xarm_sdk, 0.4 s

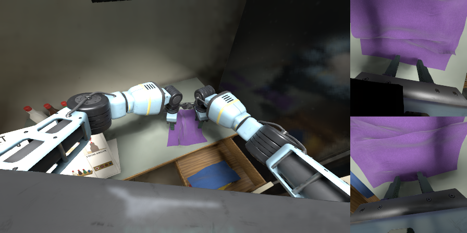R 584 -86 822, 1 0 -100, 96 27 1, 45. L 555 57 829, -1 0 -100, -100 0 1, 45. Base. Head 5 50. Camera 129 7 1406, 64 6 -77, 9 -100 0
right.set_servo_cartesian([584.0, -86.3, 822.2, 179.6, 0.3, 105.8])
right.set_gripper_position(351)
left.set_servo_cartesian([554.7, 56.8, 828.7, 179.5, -0.3, -90.1])
left.set_gripper_position(347)
base.move(0.0, 0.0, 0.0)
head.move(5.1, 50.0)

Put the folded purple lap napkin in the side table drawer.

right.set_servo_cartesian([584.2, -86.0, 812.8, 179.6, 0.3, 105.8])
left.set_servo_cartesian([554.6, 56.4, 816.3, 179.7, -0.3, -90.1])
